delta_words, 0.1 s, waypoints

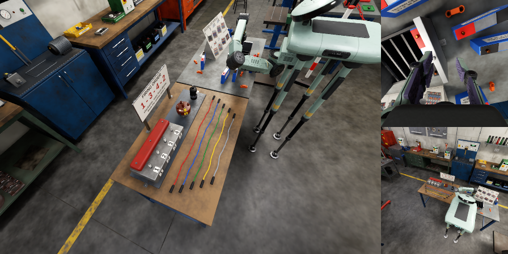R 349 770 1304, 0 100 1, -68 1 -73, 45. Base. Camera 947, -6 82 57, 100 7 0

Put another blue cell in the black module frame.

R left 6 up 3 near 45 tipnear 1 cw 26 close 1 B500500500
